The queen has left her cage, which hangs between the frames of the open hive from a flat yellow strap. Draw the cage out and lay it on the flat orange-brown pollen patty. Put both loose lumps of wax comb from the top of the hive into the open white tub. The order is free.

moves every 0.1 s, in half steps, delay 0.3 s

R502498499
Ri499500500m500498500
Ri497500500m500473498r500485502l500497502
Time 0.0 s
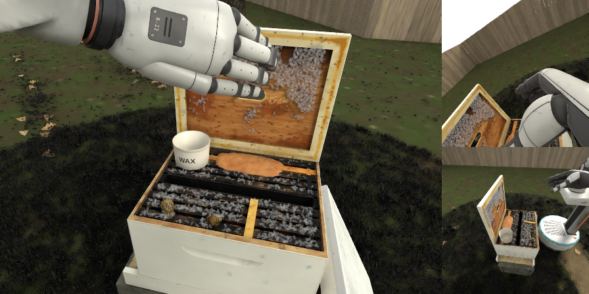C532 R497527371522545587597503474136t521485675i530648677m506649678r482650673l460647646e529450276

Ri494500500m501437479r501441491l502469509
Ri493500499m502423446r502417458l509424494
Rm503446439r503431425l510414454
Rm502478458r502469435l506446436
Rl501487452
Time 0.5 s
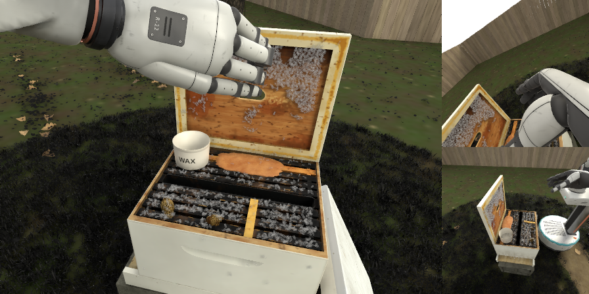C532 R497527371522545587597503474118t521484675i525648677m506599666r483607670l462626654e529450276

Rm500499491r501500492l499502479
Ri500501500m500500493r501500497l501502491
R503500501499498498500t500506501i500496500
R504504503496494497500t500511501i500490500
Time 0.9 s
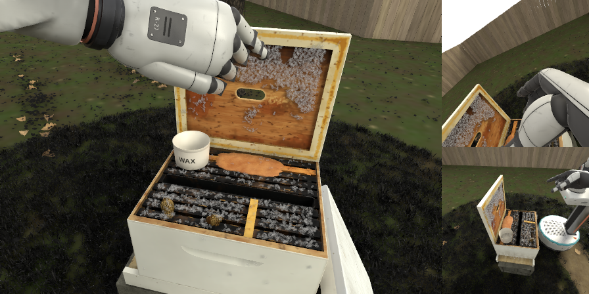C532 R497527371522545587597503474097t521484675i522643678m509562612r485557596l469555591e529450276

R501508506491490495500t500513501i500488500
R497512512487484491500t500513500i500489499
R493518517483478488500t500512500i500488500
R492522520481476485500t499512500i499488500
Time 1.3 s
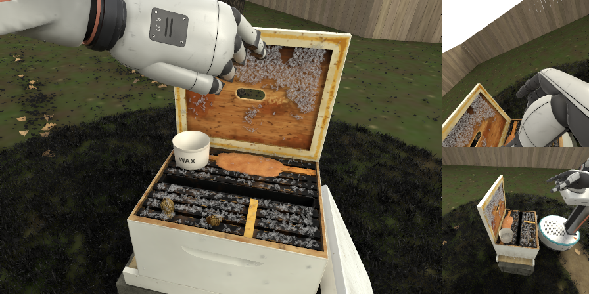C532 R497528372520546586597501477084t522493676i522635678m509562605r486557594l470556585e530450276

R490524520480476485500t499513500i499487499
R488524521480474485500t500512500i500488493
R490524520479474484500t501510499i501488486
R489526519481474483500t501509494i502488481
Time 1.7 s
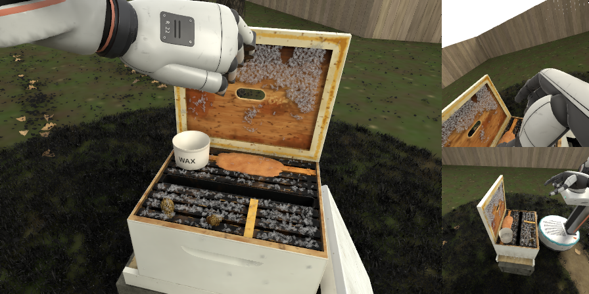C532 R495533376512556582599489494061t521509677i521620678m509562605r486557594l470556584e530450276

R487526519481474485500t500510486i500496491
R487526519481474485500t501509483i501497493
R489526519481474485500t500503491
R488528517481472485500t501504491
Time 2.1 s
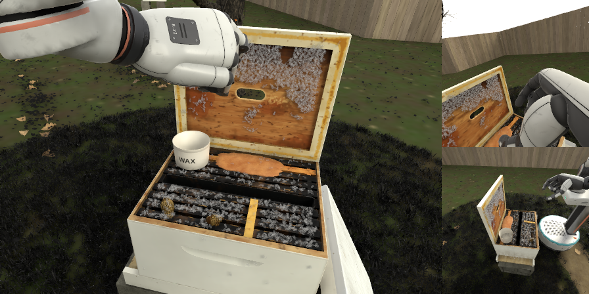C532 R491540380504567574596477516037t522523673i523602660m509562605r486557594l470556584e531450277

R488528517481472485500t500505499i500497500m500500499r500500499l500500499
R488528517481474485500t500501497i500501500m501500500r499500500l500499500
R488530517481474485500t499501501i500498499m500500499l501500500
R488530517483472484500t501500497i500501500m500500501r500500501l500500501
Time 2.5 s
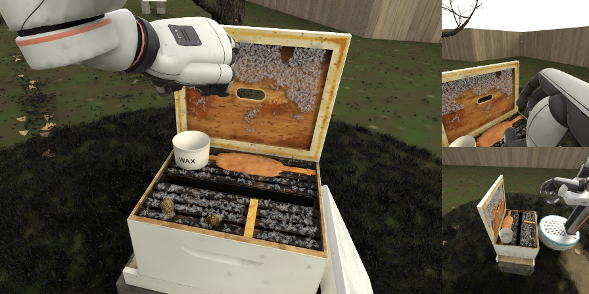C532 R488547384499577564587469538029t523531657i523600656m509562605r486557594l470556584e532450279

R488530517483472484500
R487530515483472484500
R486532513484472485500i500501500
R488532512484472485500
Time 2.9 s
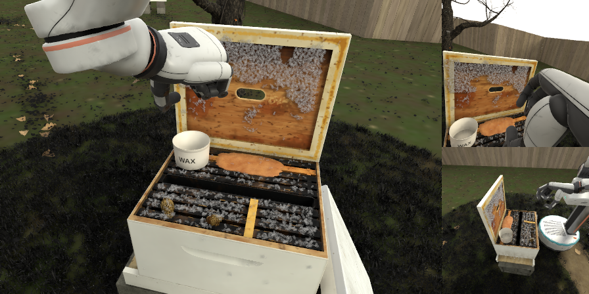C532 R485554388498585552573465559026t523533656i523599656m509562605r486557594l470555585e532450281

R489532514486472485500
R489530514486470485500
R488532512486470485500
R487532511487470486500
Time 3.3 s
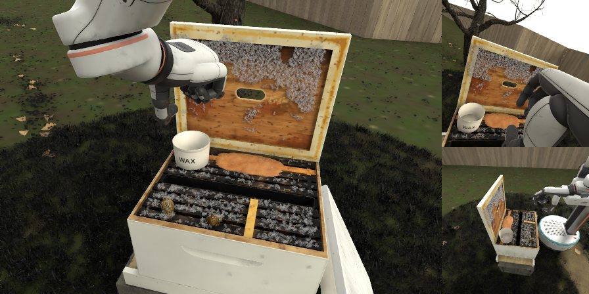C532 R482562390499591541554466577027t524533655i523601657m509562606r486557594l469555585e531452284

R487532511489470486500
R490532511489470486500
R489532510489470486500
R491532509489470487500
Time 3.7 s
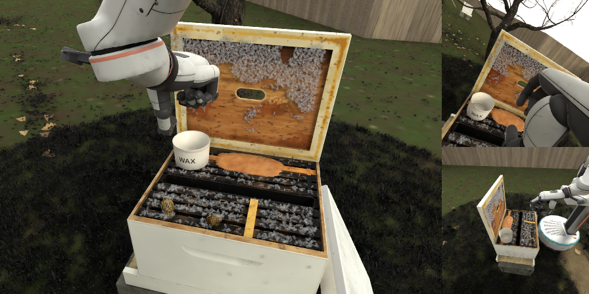C532 R479570393503595531531470590027t524533655i523601657m509562606r486557594l469555585e531453287

R491532509489468487500
R490532507489468487500
R490532507490468489500
R490532507492468488500
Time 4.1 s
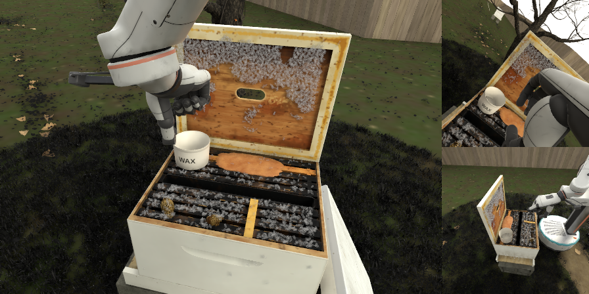C532 R476578395508597524505476597027t524533655i523601657m509562606r486557594l469555585e530455291

R492532506492468488500
R492532506493468490500
R492532506493466490500
R492532506495466489500
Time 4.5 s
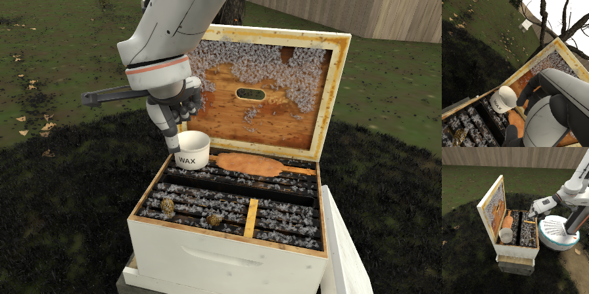C532 R474586396513597519479484597027t524533655i523601657m509562606r486557594l469555585e529458296

R491530504496466491500
R495532503494466492500
R495530504497466493500
R493528503497466495500
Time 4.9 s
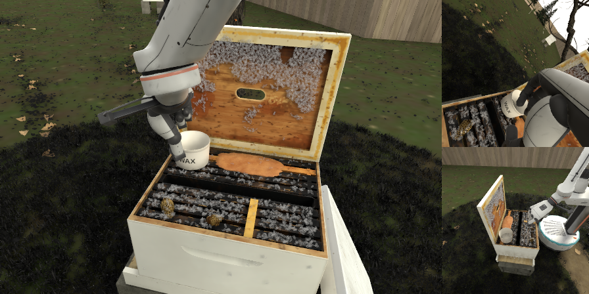C532 R472593398518597518454492588027t524533655i523601657m509562606r486557594l469555585e529461300

R492530502497466495500
R495530503497464495500
R493528503497464495500
R495526503500466496500
